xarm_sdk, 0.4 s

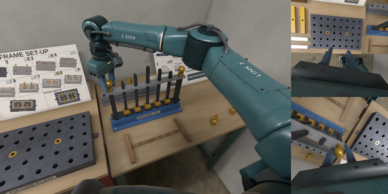R 557 -45 243, 0 1 -100, -63 78 1, 32. L 386 268 332, 34 -6 -94, -17 -99 0, 43. Base. Head -21 42. Camera 108 -30 568, 69 -26 -67, -35 -94 0
right.set_servo_cartesian([557.2, -45.2, 242.8, 179.3, 0.3, -141.0])
right.set_gripper_position(248)
left.set_servo_cartesian([385.7, 268.0, 331.8, -179.9, -20.1, -9.8])
left.set_gripper_position(330)
base.move(0.0, 0.0, 0.0)
head.move(-20.7, 42.0)

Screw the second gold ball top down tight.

right.set_servo_cartesian([557.3, -45.2, 243.0, 179.3, 0.3, -150.1])
right.set_gripper_position(205)
